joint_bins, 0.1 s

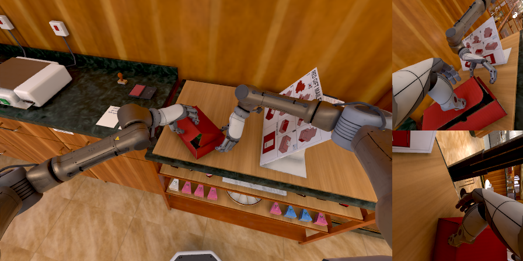R joints 57 42 -67 81 109 -76 -146, 610 -140 69, 23 49 -84, -97 13 -19, 76, tips 11 3 134, 25 96 135, 6 96 135, -11 97 131. L joints 35 41 -53 114 44 -32 9, 603 9 180, 23 -40 -89, -43 78 -46, 50, tips 13 -17 134, 25 -83 136, 6 -83 136, -11 -84 131. Torso joints 917. Base. Head -2 50. Camera 133 -3 722, 63 -2 -77, -4 -100 0

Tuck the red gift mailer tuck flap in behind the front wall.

130 124 128 120 129 122 123 176 128 129 128 128 128 128 128 128 128 128 128 128 126 126 130 128 122 125 131 120 128 128 127 128 128 128 128 128 128 128 128 128 128 128 128 128 128 128
